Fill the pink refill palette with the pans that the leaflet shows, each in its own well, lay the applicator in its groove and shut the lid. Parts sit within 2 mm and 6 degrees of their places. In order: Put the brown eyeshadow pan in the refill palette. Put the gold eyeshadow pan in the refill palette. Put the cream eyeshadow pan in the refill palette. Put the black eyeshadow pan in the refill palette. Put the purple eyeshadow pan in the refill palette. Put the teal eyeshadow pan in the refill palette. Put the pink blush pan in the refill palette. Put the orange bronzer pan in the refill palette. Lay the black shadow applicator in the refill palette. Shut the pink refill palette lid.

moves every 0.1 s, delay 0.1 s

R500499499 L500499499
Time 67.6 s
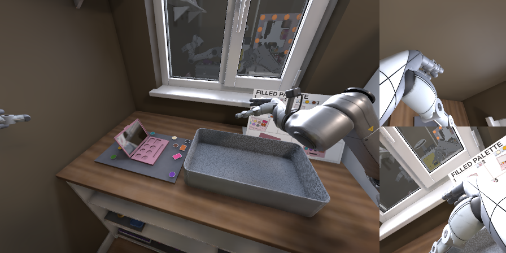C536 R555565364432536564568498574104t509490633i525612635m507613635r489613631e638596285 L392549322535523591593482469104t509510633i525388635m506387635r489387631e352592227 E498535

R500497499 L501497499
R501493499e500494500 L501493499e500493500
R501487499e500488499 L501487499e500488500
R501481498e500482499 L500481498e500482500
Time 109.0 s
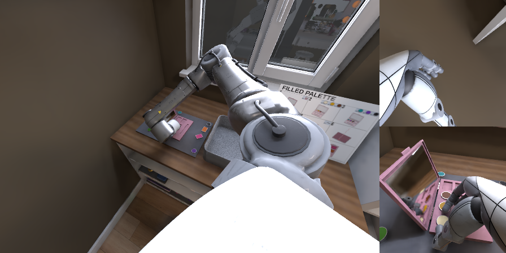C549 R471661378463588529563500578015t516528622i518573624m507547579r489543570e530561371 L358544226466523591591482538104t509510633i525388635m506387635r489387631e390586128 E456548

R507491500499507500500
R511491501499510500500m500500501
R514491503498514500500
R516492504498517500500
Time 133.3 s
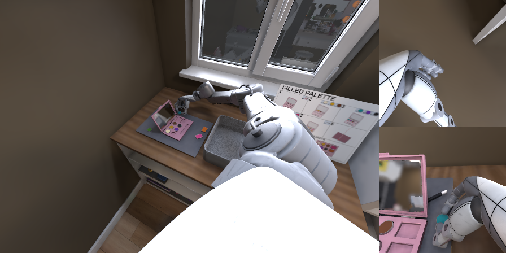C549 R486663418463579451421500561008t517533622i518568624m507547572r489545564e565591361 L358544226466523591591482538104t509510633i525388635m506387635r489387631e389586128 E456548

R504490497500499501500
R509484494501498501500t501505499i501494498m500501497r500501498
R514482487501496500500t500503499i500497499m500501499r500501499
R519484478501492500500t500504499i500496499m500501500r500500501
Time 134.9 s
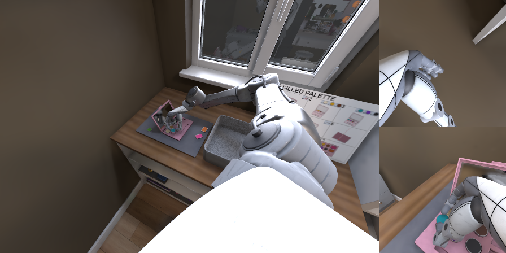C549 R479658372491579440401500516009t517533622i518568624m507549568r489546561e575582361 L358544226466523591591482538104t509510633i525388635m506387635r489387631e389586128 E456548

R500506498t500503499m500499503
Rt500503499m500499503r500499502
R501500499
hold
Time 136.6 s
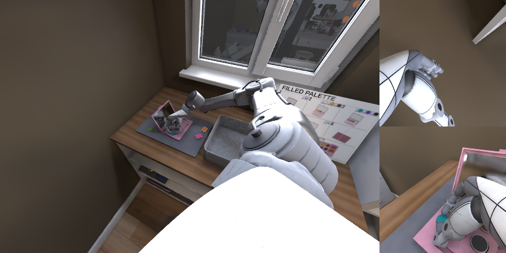C549 R479661372490579439401500515009t517533622i518568624m507547572r489545564e574585360 L358544226466523591591482538104t509510633i525388635m506387635r489387631e389586128 E456548

R501498499
Rt500498500i500502500
Rt499496500i499504500m500500504r500499503
Rm500500506r500499505
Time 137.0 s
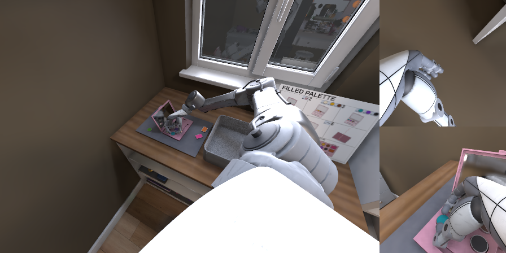C549 R479661372490579439401500515012t516531622i518571624m507547573r489545564e574585360 L358544226466523591591482538104t509510633i525388635m506387635r489387631e389586128 E456548

Rm500500506r500499506
R501498499m500500504
R502494500t500496500i500503499
R504490501501499500500t499493500i499507499r500500501
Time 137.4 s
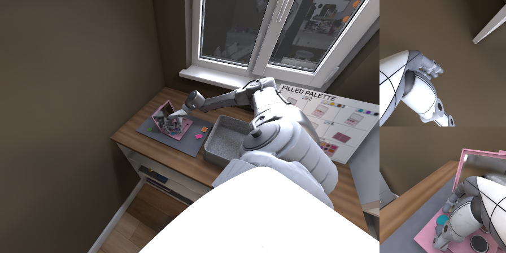C549 R479660372490579439401500515016t516528622i517574624m507547579r489544570e574584360 L358544226466523591591482538104t509510633i525388635m506387635r489387631e389586128 E456548

R510487501504496500500m500500501r500500501
R517486499508493500500
R524489498511490500500
R528493496513488500500
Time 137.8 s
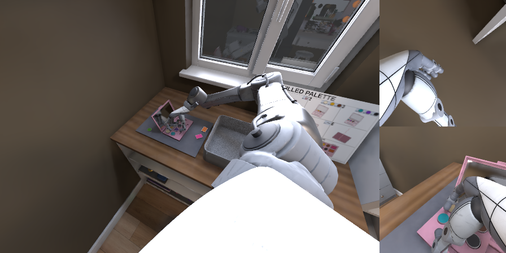C549 R486656373496585448400499506025t515522622i517580623m507547580r489544571e579578360 L358544226466523591591482538104t509510633i525388635m506387635r489387631e389586128 E456548

R531496495514488501500
R532497495515487502500
R532498495515487502500
R532498496514487502500
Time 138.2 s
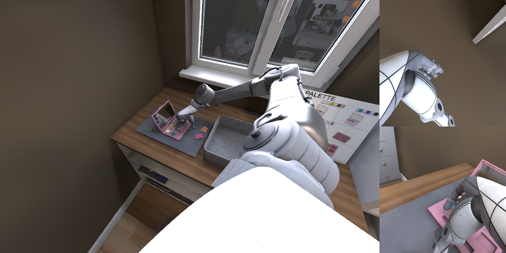C549 R501655372502595470401497485025t515522622i517580623m507547580r489544571e589570357 L358544226466523591591482538104t509510633i525388635m506387635r489387631e389586128 E456548

R532498495513487501500
R531498495513488501500
R528500494512489502500
R523503495509491502500
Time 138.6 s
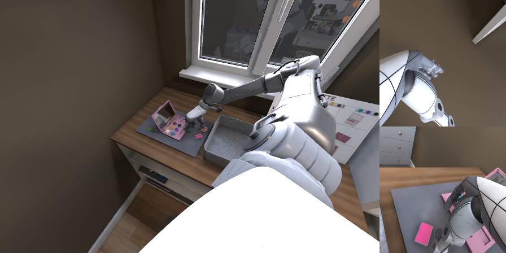C549 R512655371503599487405499469025t515522622i517580623m507547580r489544571e597562352 L358544226466523591591482538104t509510633i525388635m506387635r489387631e389586128 E456548

R515505496506494501500
R509505497503497500500
R504503498501499500500
hold
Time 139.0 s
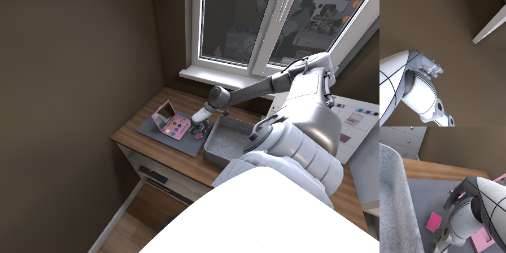C549 R517657370503600494407500464025t515522622i517580623m507547580r489544571e599561351 L357544226466523591591482538104t509510633i525388635m506387635r489387631e389586128 E456548

hold
hold
R500502499
R500506499
R500510498500501500500
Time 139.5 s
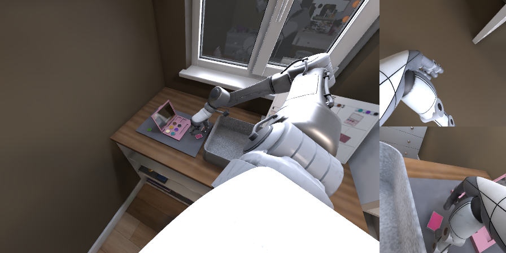C549 R517658370503600493407500464025t515522622i517580623m507547580r489544571e599562351 L358544226466523591591482538104t509510633i525388635m506387635r489387631e389586128 E456548

R499513497
R500511497500501500500
R500507497
R500503498
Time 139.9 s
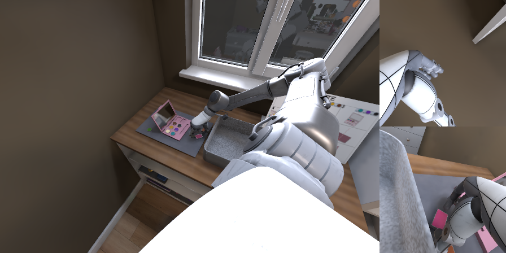C549 R516663369503600493406500465025t515522622i517580623m507547580r489544571e599565351 L358544226466523591591482538104t509510633i525388635m506387635r489387631e389586128 E456548

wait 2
Rt500502500i500499500
Rt501506500i501495500
hold
Rt501505500i501495500
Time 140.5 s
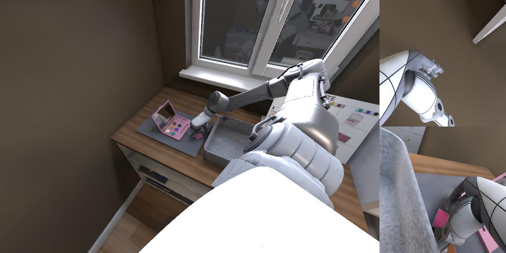C549 R516663369503600493406500465018t516527622i518575624m507547580r489544571e599565351 L358544226466523591591482538104t509510633i525388635m506387635r489387631e389586128 E456548

Rt500500499i499500500
Rt500503499i500497499m500500499
Rt500505499i500496499m500500497r500500497
Rm500500496
Rt500505499i501496499r500500497
Rt500505499i501496499m500500497r500500497
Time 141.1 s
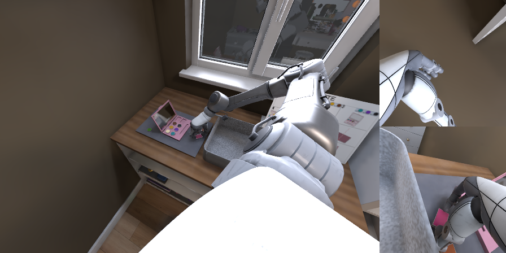C549 R516663369503600493406500465017t516527622i517575623m507547577r489544568e599565351 L358544226466523591591482538104t509510633i525388635m506387635r489387631e389586128 E456548

Rt500505499m500500497
Rt500505499r500501498
R500497499
R500493500
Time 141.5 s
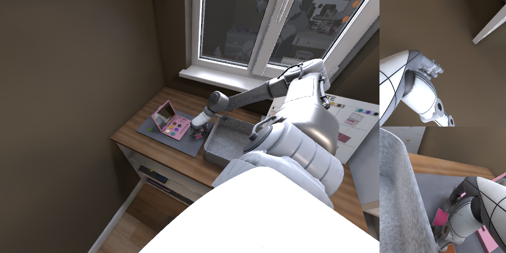C549 R516663369503600493406500465017t516528622i518575623m507547573r489544565e599565351 L357544226466523591591482538104t509510633i525388635m506387635r489387631e389586128 E456548

R496488504501497500500
R491484509500494501500t500506499i500494498m500501498r500501498
R485486515500491501500t500507499i500493498m500501497
R480489521500488500500t500508498i501492498r500501497
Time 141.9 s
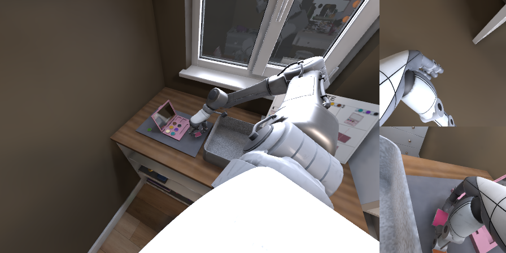C549 R513658372502600494409499460017t516528622i517575623m507548572r489545564e596565353 L357544226466523591591482538104t509510633i525388635m506387635r489387631e389586128 E456548

R475492527500485500500t500508498m500500497
R472494530500483500500t500508498r500501498
R471494532500482499500
R471494532500482499500t500508498i501491497
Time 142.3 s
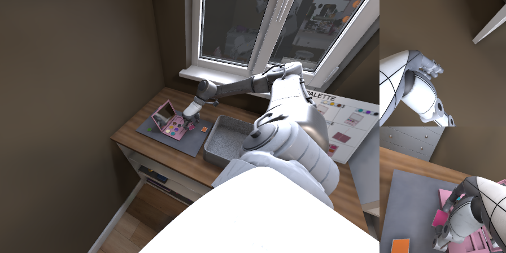C549 R503655383503600494420499440017t516528622i517575624m507548569r489546561e580573361 L358544226466523591591482538104t509510633i525388635m506387635r489387631e389586128 E456548

R472495531500482499500
R473497529501483499500t500508498m500501499r500500499
R476498525502485499500t500509498
R480500520502487499500t500509497
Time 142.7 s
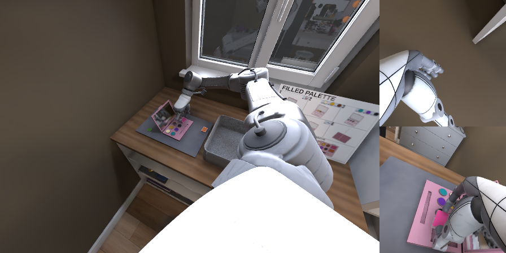C549 R491654397505600494438499422017t516528623i517574624m507549568r489547560e557579367 L358544226466523591591482538104t509510633i525388635m506387635r489387631e389586128 E456548

R486506514501490500500t500509497
R491511509501493500500t500509497
R496511504t500509498
R499508501t500509498
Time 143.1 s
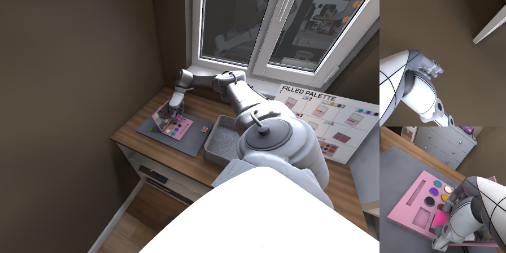C549 R486657402505600496449499414018t516528622i517574624m507549568r489547560e544583367 L358544226466523591591482538104t509510633i525388635m506387635r489387631e390586128 E456548

R501504499t500509498
Rt500509498
Rt500509498
Rt500509497
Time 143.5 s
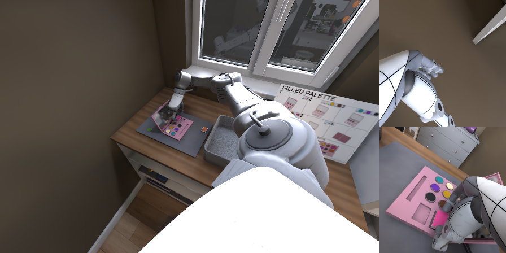C549 R485659403506600496449500414018t516528623i517574624m507549568r489547560e543583367 L358544226466523591591482538104t509510633i525388635m506387635r489387631e390586128 E456548

Rt500509497
R500500499500499500500t500509497
R500502499t500509498
R500503499t500508498
